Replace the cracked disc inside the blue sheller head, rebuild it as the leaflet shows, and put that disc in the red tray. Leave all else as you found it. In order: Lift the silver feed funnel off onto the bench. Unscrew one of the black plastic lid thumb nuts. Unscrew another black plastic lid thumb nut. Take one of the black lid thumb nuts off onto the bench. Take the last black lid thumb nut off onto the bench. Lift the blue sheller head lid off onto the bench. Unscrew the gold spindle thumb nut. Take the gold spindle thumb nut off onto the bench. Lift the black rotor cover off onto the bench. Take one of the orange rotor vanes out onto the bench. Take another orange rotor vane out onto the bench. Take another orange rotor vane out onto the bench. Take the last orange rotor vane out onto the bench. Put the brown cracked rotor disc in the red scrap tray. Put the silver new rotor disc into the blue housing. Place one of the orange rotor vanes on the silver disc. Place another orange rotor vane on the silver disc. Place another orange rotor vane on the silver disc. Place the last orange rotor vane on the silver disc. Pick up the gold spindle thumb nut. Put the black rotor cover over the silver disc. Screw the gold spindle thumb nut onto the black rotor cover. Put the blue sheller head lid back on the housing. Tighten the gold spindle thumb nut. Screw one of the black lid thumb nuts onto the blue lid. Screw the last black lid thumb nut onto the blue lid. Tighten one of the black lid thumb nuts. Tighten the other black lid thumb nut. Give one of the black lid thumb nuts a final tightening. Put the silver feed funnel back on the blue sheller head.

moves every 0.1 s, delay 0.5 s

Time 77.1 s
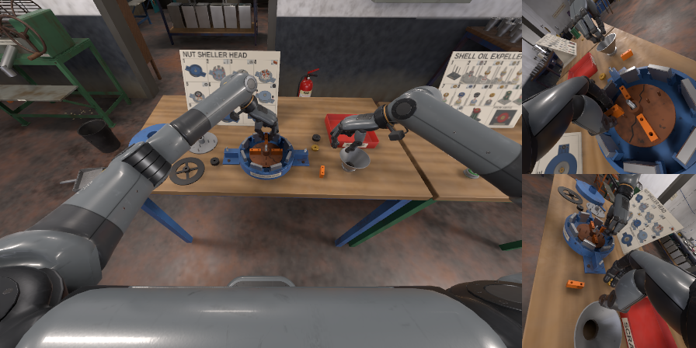C554 R570606357499600500422499562025t517526624i525567625m506567624r487541566e622561260 L503618381501600502400501500007t516465623i524442624m506442624r487460562e434574308 E500554

R498500500500501500500t500498500i500503500m500503500 L499498499t503481493i499511496m500509496r500499499
R490500502500505500500t500492500i501508500m500508500 L494492496500499500500t503475489i499515494m500512494r500499499
R481500504500509500500t500489500i501512500m500512500 L487486491500498500500t504474489m500513494r500499499
R472501506500513499500 L475482483500497500500t504473489i499516494
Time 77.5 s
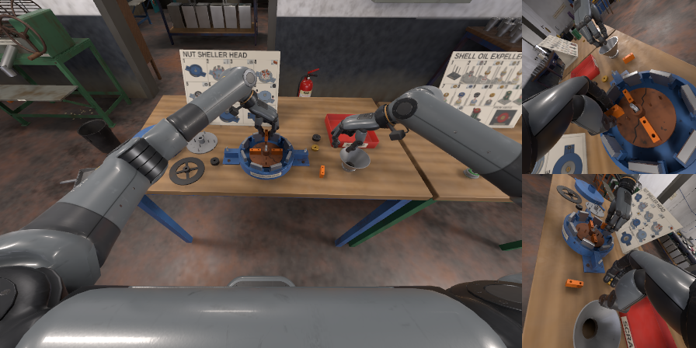C554 R570606357499600500421499562025t517526624i525567625m506567624r487541566e622561260 L503615381501600502400501500006t516465623i524442625m506442624r487459559e433571308 E500554

R466502507500516499500 L466482476500497500500
R464502508500517500500 L460486472499496500500
R464503508501517500500 L459491470499496500500
R465505508501517500500 L459497470499497500500
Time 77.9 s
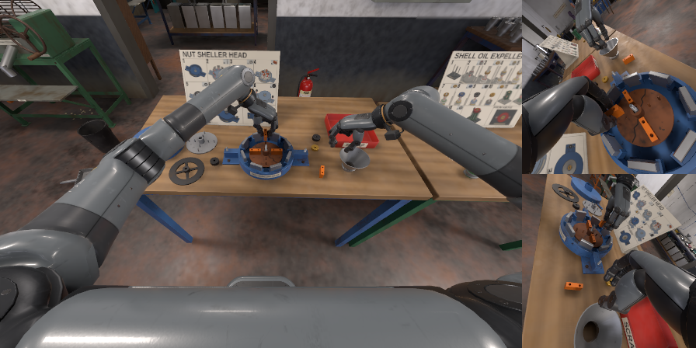C554 R567606357499600500425499566035t516521624i526572625m506572624r487541566e622561261 L502612380501600502400501499006t516465623i524442625m506442624r487458557e431572308 E500554

R465505507501517500500 L459501470499497500500
R464506507500517500500 L458506470499496500500
R465507508500517500500 L459510471499496500500
R465508508501517500500 L460516472499496500500
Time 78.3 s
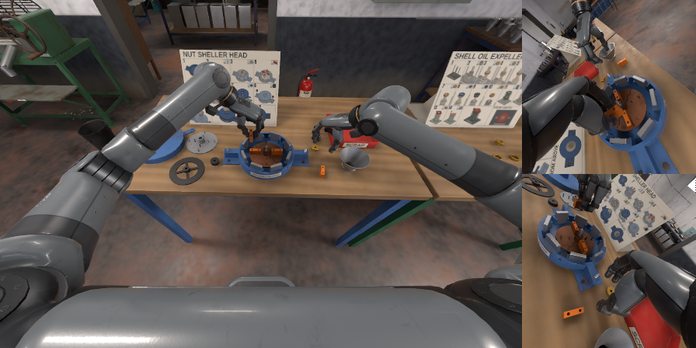C554 R553607361500600500442500582048t516515624i527580625m506580624r487541566e619565267 L487605370501600502400501494006t516465623i524443625m506443624r486458556e414574301 E500554

R465509508501517500500 L462522473499496500500
R466510507500517500500e469513523 L467530476499496500500e477499463
R467510507500516500500 L473536481499497500500
R472509506500514500500 L483540488499497500500
